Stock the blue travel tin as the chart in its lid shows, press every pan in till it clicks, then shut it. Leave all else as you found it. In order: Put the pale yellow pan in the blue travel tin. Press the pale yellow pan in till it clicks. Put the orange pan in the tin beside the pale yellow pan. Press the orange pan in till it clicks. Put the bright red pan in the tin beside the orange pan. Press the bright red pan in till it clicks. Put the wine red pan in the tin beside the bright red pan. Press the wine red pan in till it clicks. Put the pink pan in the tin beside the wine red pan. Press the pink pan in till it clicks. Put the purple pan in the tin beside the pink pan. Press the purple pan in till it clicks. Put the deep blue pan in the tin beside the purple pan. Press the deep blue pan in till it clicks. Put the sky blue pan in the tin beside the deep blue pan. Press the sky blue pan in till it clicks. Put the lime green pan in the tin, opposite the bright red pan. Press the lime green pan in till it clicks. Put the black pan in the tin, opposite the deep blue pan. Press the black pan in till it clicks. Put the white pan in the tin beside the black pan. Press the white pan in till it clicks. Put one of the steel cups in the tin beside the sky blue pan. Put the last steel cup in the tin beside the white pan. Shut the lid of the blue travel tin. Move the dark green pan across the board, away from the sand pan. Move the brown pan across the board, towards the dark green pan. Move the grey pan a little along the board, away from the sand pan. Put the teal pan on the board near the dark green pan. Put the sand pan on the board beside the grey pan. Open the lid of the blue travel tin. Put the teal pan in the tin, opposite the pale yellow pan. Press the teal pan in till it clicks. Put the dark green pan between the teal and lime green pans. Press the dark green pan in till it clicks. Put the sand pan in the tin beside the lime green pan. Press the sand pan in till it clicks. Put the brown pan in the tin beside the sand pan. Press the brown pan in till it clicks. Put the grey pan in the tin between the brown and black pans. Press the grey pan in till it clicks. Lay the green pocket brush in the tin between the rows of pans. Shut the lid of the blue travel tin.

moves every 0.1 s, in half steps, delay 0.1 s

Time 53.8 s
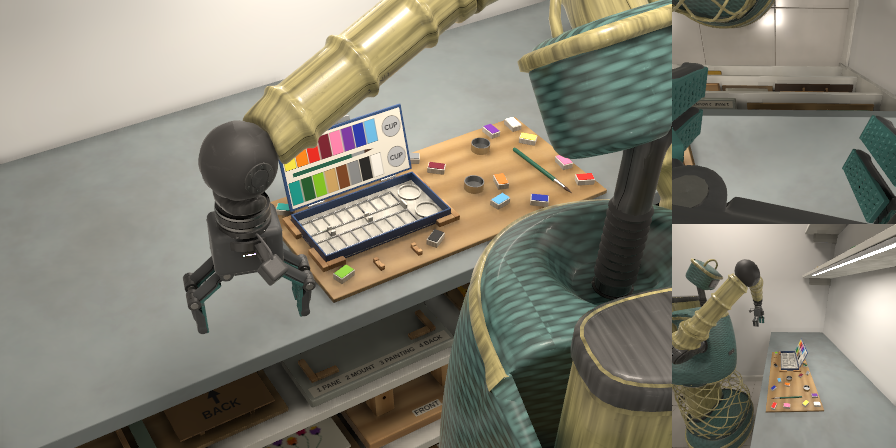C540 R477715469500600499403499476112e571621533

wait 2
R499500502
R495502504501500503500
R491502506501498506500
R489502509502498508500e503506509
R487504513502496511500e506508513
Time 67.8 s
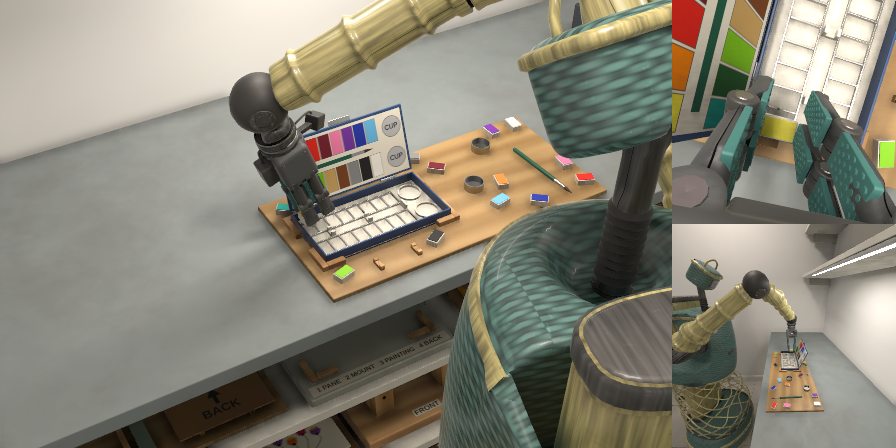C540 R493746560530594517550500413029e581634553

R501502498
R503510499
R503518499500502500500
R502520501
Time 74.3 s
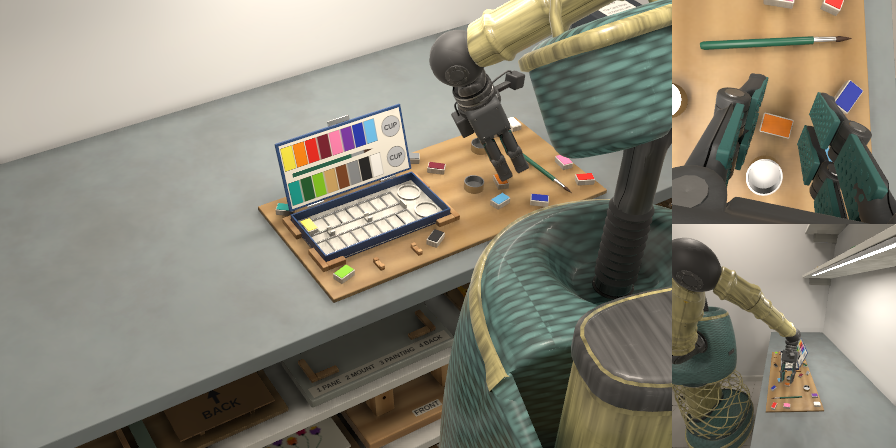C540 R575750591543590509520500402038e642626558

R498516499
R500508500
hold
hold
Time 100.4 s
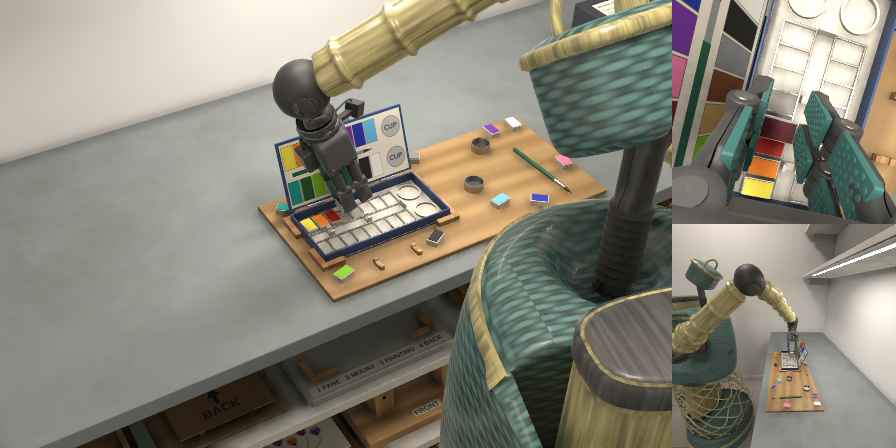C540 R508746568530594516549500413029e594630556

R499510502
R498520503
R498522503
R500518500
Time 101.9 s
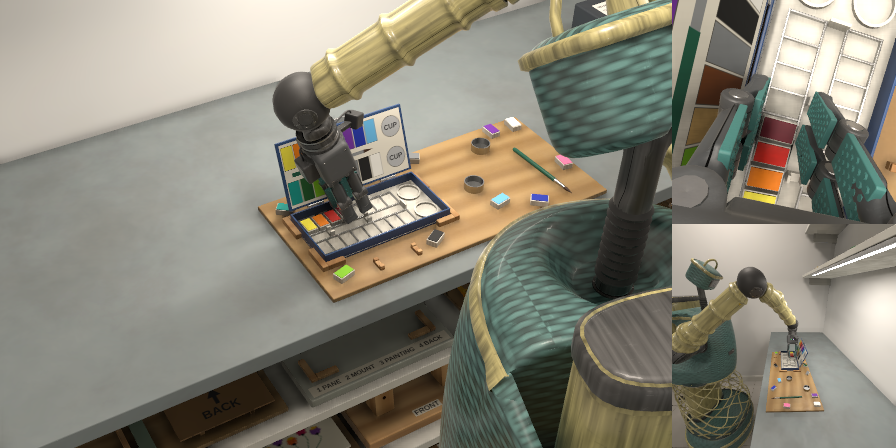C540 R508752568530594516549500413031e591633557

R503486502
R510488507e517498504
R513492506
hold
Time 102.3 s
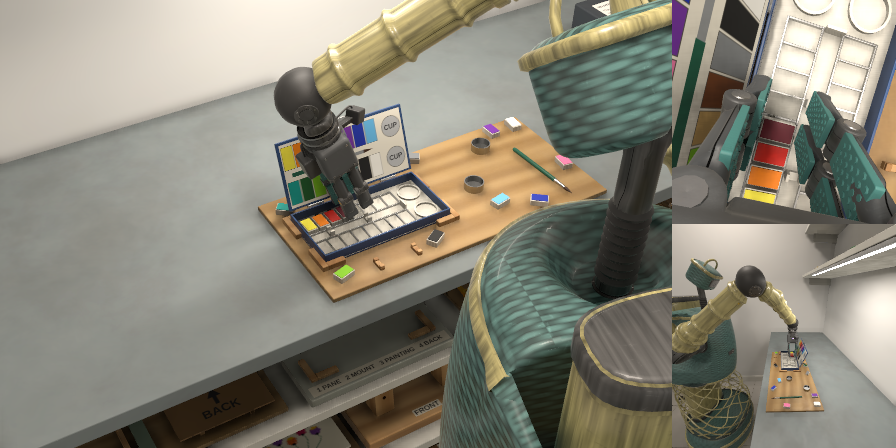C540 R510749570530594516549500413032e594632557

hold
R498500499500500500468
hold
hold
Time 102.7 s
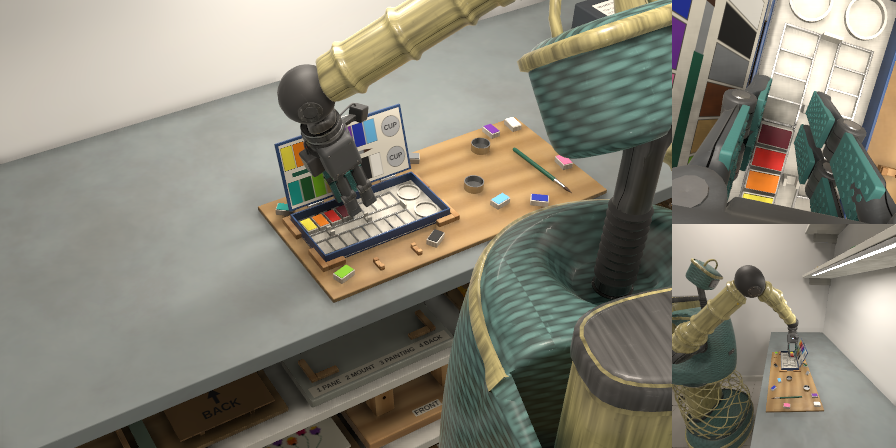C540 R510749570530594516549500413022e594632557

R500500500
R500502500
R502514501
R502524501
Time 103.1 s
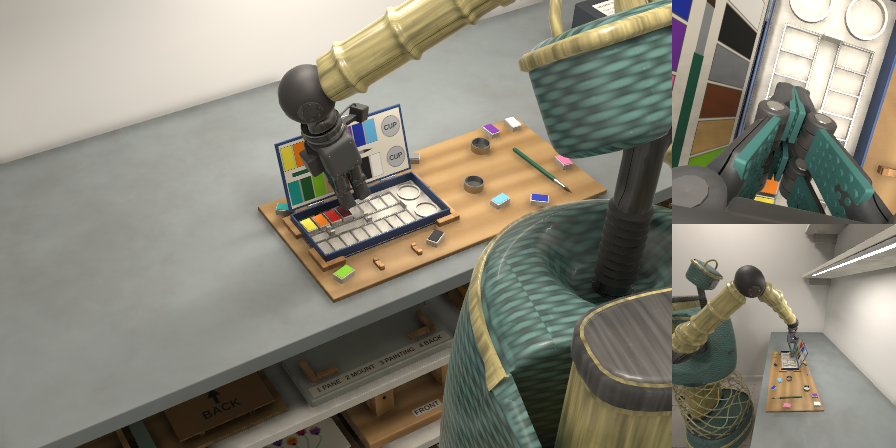C540 R510750570530594516549500413000e594632557

R500524500
R500522500
R500524500
hold
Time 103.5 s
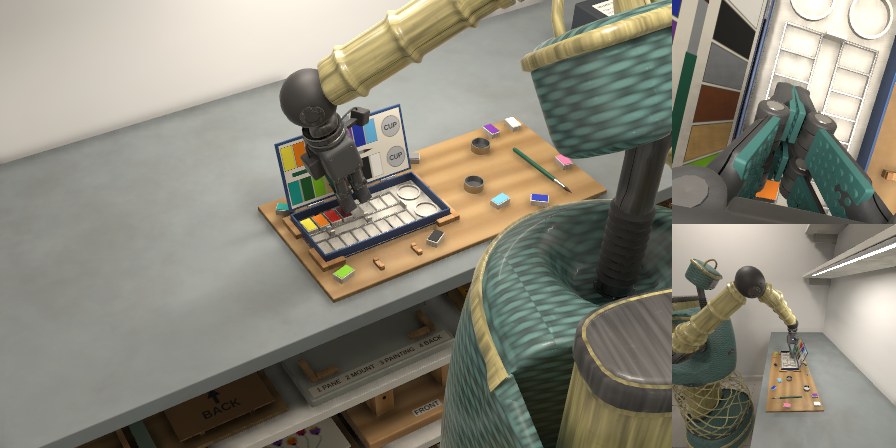C540 R510751570529594516549500413000e594632557

hold
R500508500
R500492500e502496497
R502474501e508490496
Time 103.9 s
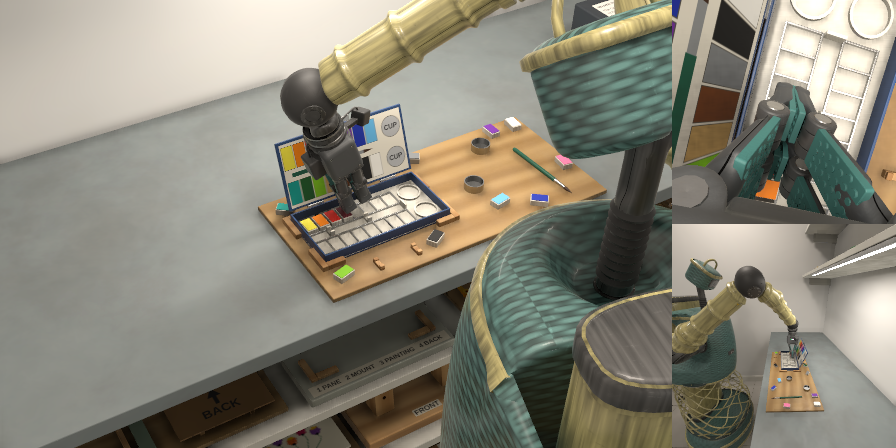C540 R510751570529594516549500413000e594632557

R506458502501500498538e517482492
R528458504e536476493
R552468508500502500500e557476497
R579480514e577476500
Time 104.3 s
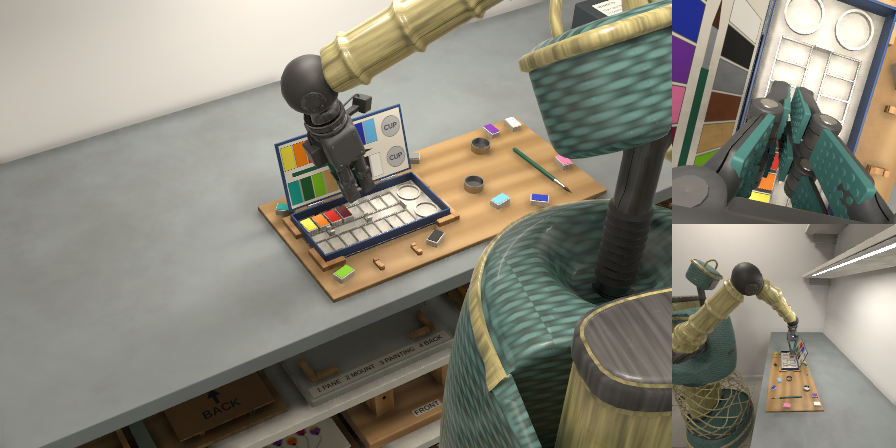C540 R516743571530594517549500413038e602628556

R596490518500504500500e585480501
R600496518e590484502
R603498518500504500500e591486500
R603500518500504500500e590490497
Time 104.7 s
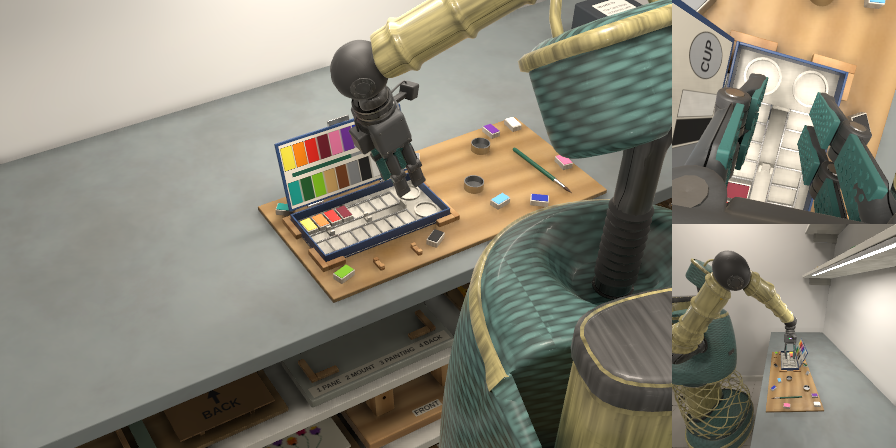C540 R535741574530594516547500412038e622624556

R604500521499504497500e590494495
R600498526499504497500e590498495
R598498529500504500500e591500493
R597500535500506500500e588502491
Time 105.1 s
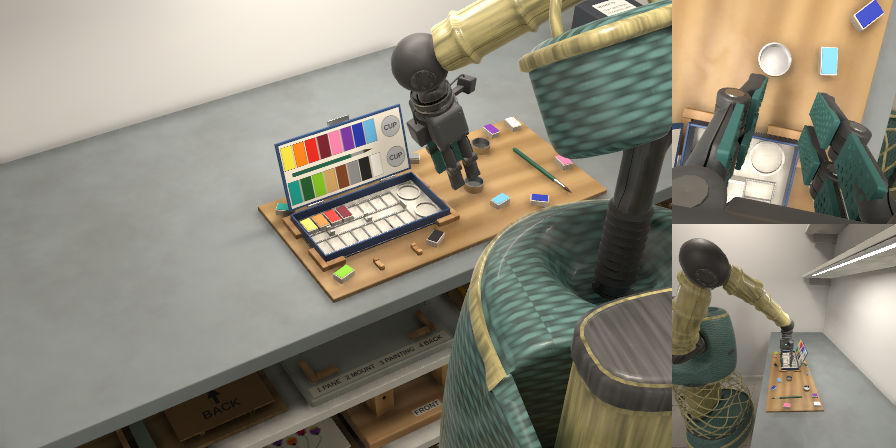C540 R560741580530594515544500410038e642623555

R595498541e585508491
R593500547499504497500e582512492
R590500552501504498500e576514490
R589498554501504498500e575516488
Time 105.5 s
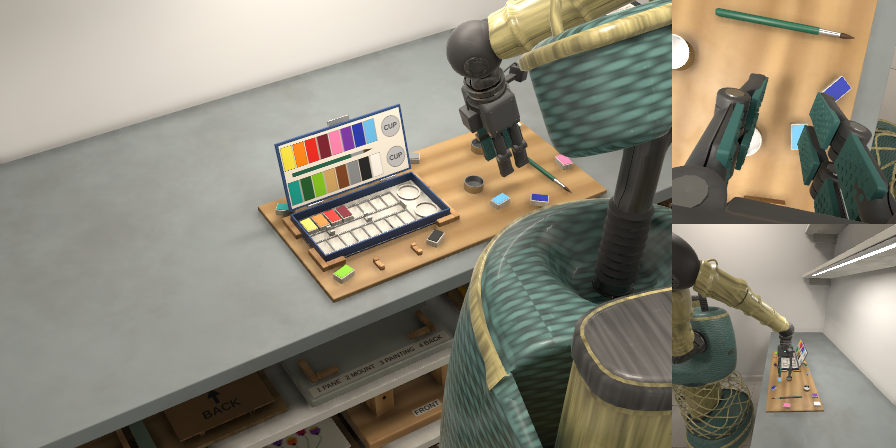C540 R578742589531594514541500409038e661626553

R587498553501504498500e573518488
R587502553e567522489
R583508552501502498500e562522490
R563518539501502498500e543522497
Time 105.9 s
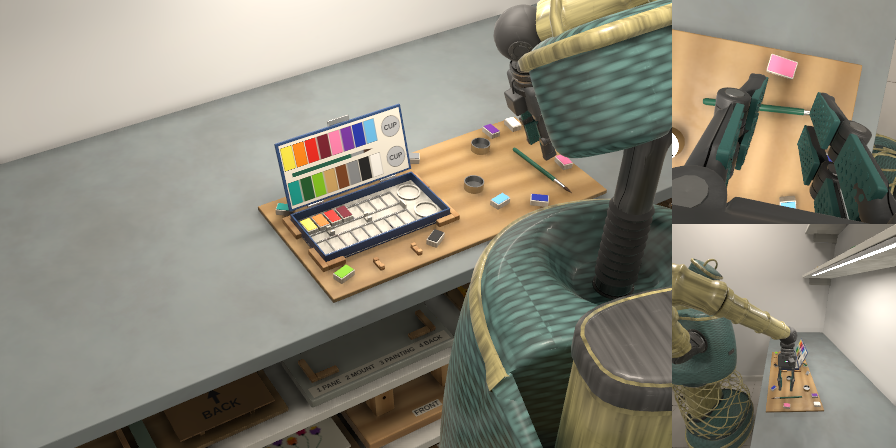C540 R597742600531594513539500408038e677630550

R540524526
R517516514
R505504503
R501500498500502500500
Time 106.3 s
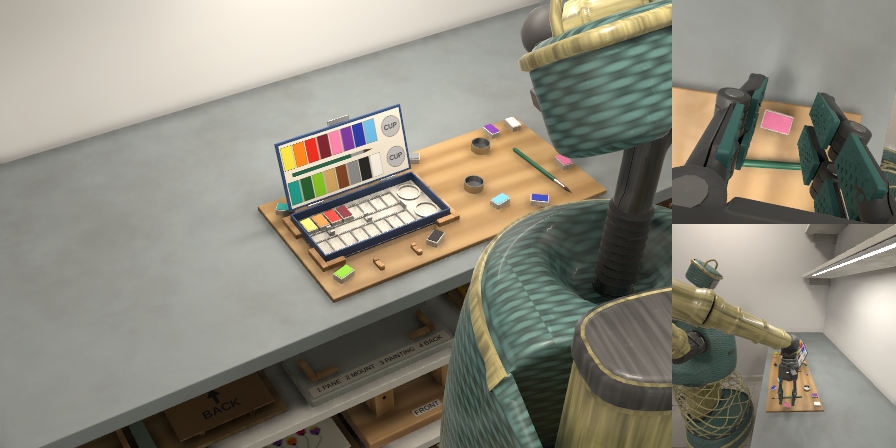C540 R605746605531594513538500408038e680633551

hold
R499502502
R497514501
R497526498500502500500
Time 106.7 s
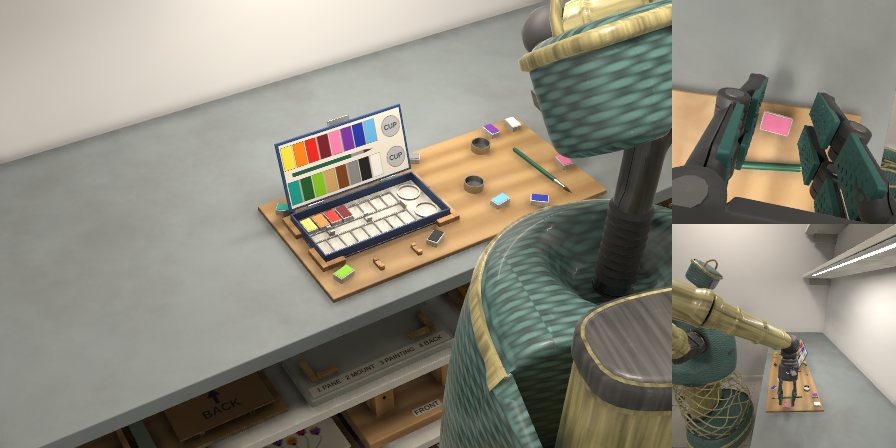C540 R605746605531594513538500407038e680633551

R498530499
R498524499
R498514499
R500508500
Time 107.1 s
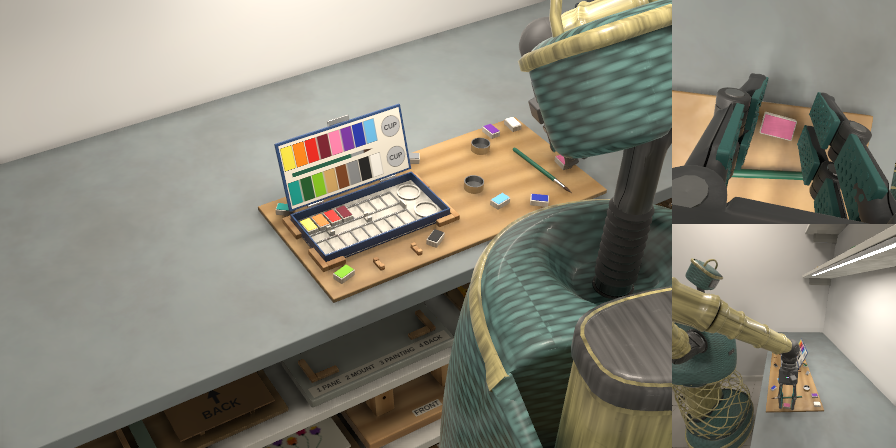C540 R605752605532594512537500407038e678635553

hold
hold
R498500499500500500482
hold
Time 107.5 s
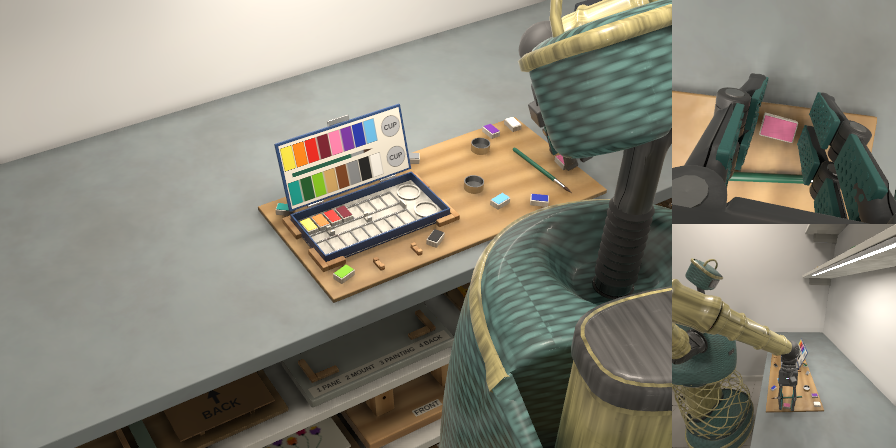C540 R605753605531594513537500407038e678635554

hold
hold
hold
hold
R500492500
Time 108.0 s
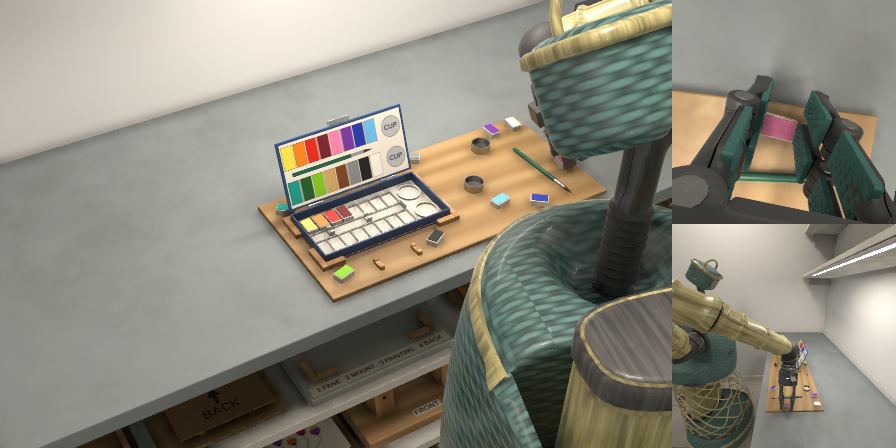C540 R605753605531594513537500407029e678635554

R500484500e505498496
R498468499e507492490
R492458497e503486485
R466454487e482480491
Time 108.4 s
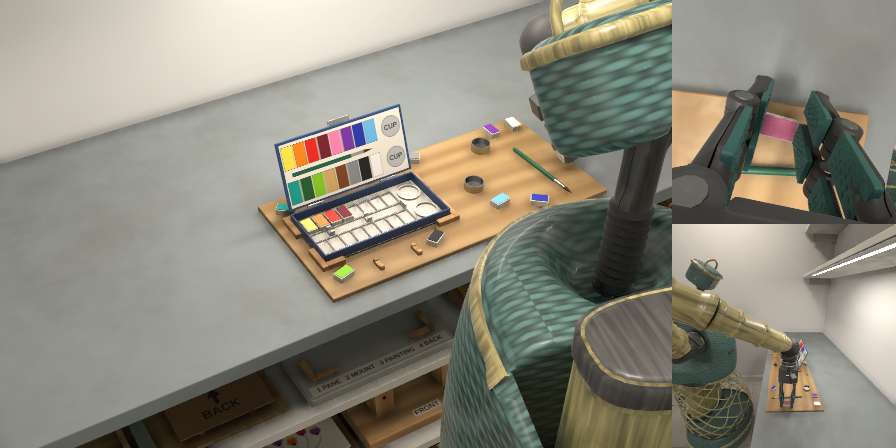C540 R603746604531594513537500407029e679633551

R437462475e456476502
R413478469499496497500e432476512
R402492464e419482518
R396498462500496500500e413484519
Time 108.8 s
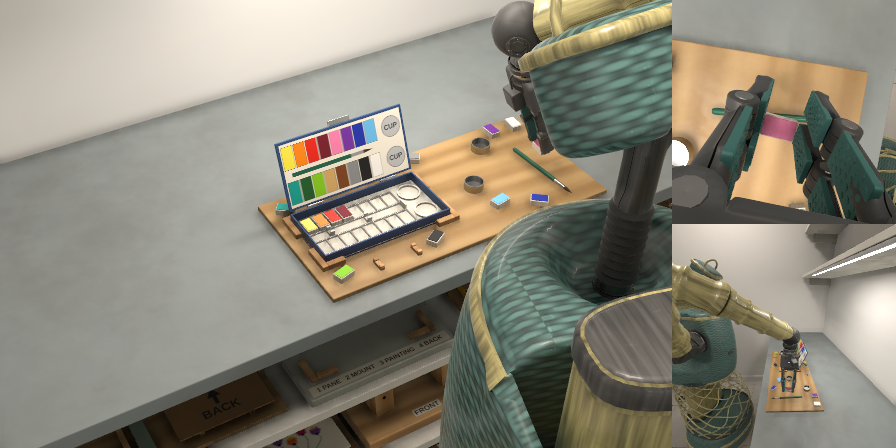C540 R584741597533594513539500408029e665628553

R394500461501496503500e412486516
R392500460499494502500e412490516
R394502461499494502500e412494514
R396502462499496502500e411496511
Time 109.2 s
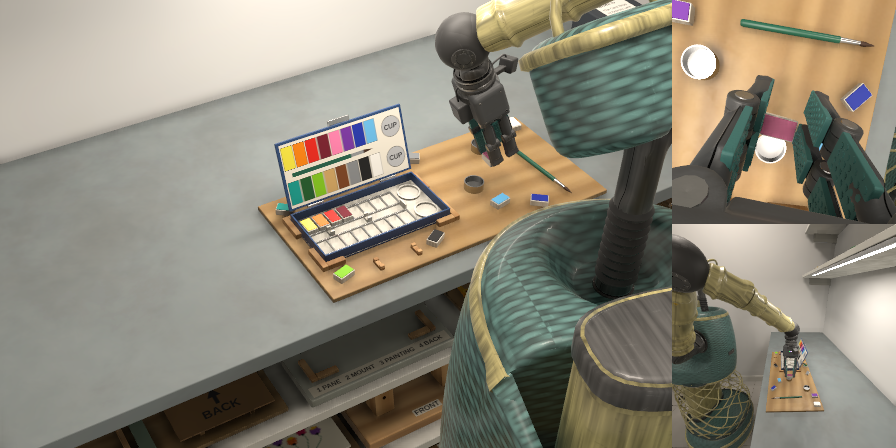C540 R564741590532594514542500409029e645625557

R396500462499496502500e411498508
R396500462502494501500e410500505
R397500460502494501500e411502501
R397500460499494502500e410504498
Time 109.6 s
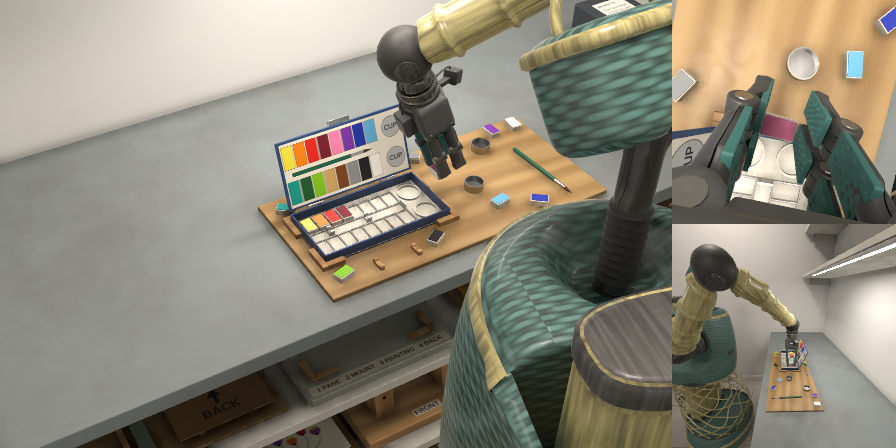C540 R542741582531594516545500411029e625625557

R396502462e410508498
R397504463499496502500e410512495
R402508464502496501500e412514495
R423518471
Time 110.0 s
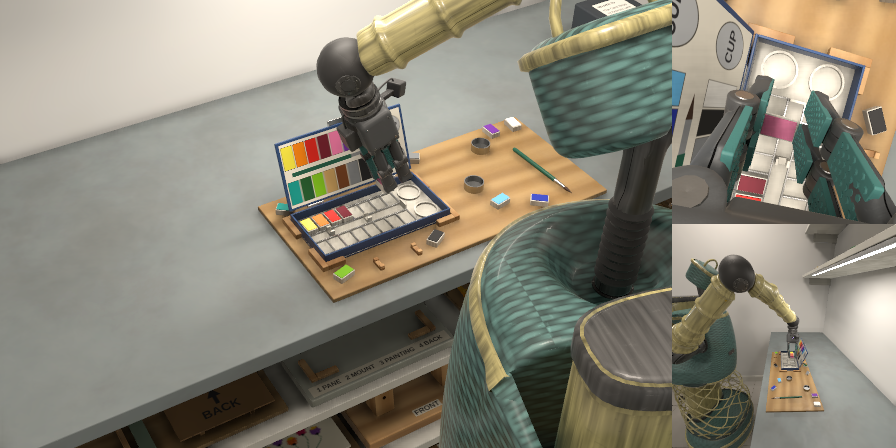C540 R517743572531594517548500412029e605628556

R450526481500498500500
R477520492499498502500
R492506497
hold
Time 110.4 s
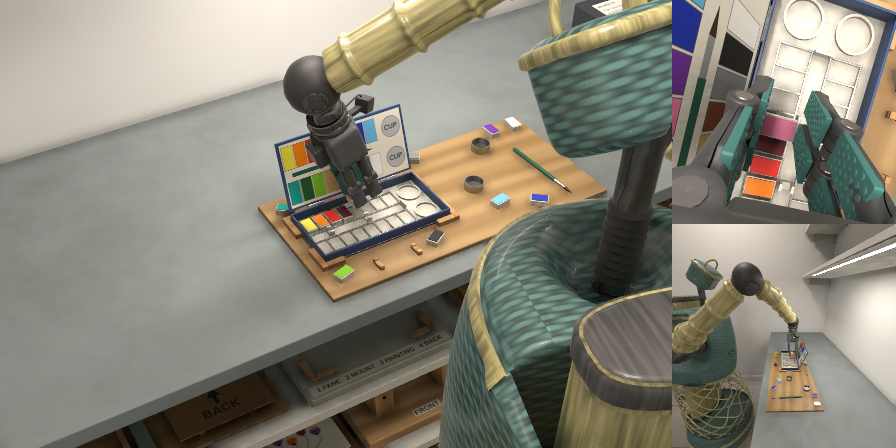C540 R512746571530594517549500413029e597630556

hold
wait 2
R502500501
hold
hold
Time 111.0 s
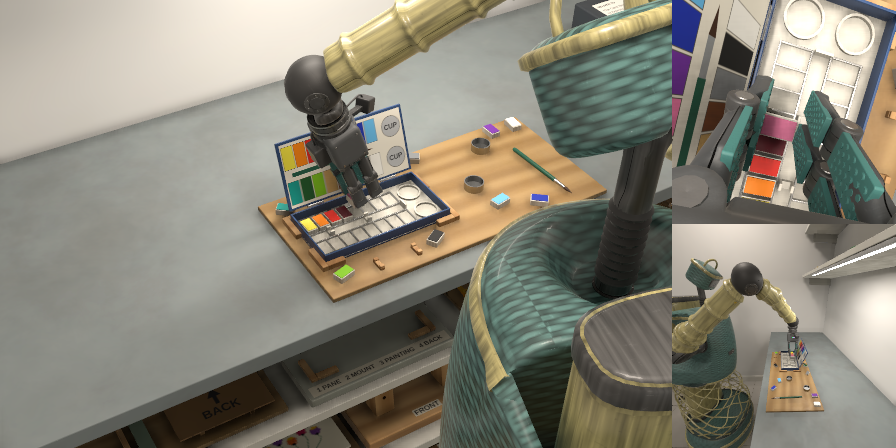C540 R513746571530594517549500413029e598630556

hold
R500510500
R500520500
R500524500
R500520500
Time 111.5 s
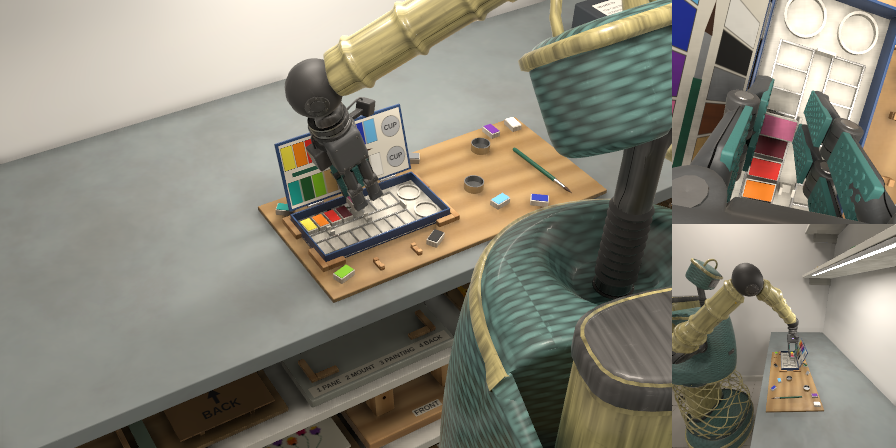C540 R513749571530594517549500413029e596631557

R500514500
R500508500
R500504500e501506506
R500504500
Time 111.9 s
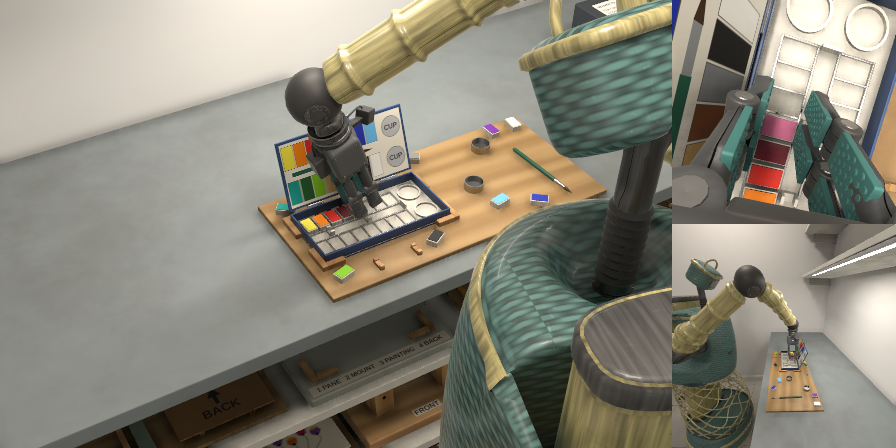C540 R513751571530594517549500413029e596632558

hold
hold
R500500500
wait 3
R500500500500500500510
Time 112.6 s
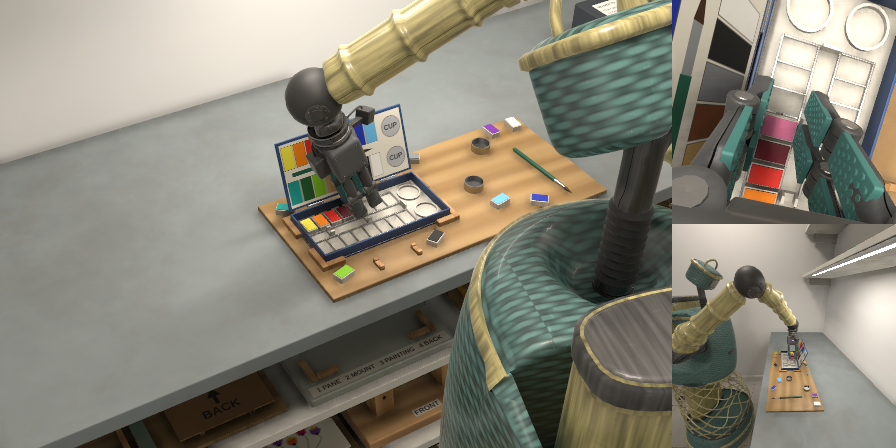C540 R513751571530594517549500413029e596632558

R500500500500500500503
R500498500
R500494500
R503490502
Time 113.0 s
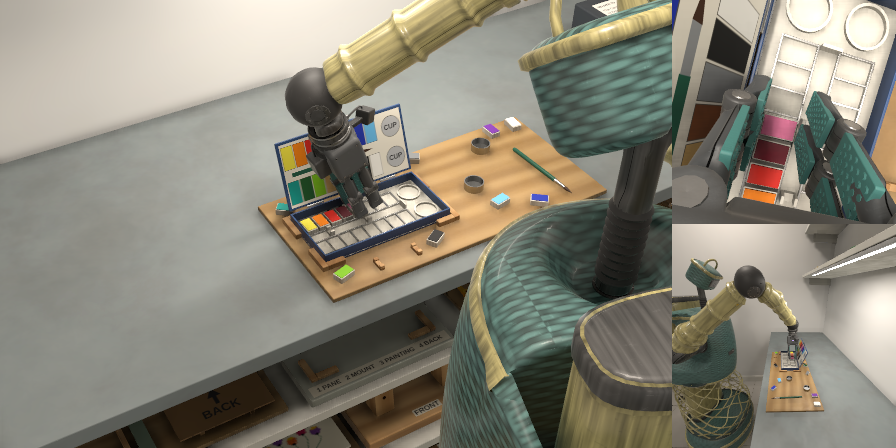C540 R513751571530594517549500413032e596632558

R513490506
R516494508
hold
R502498501
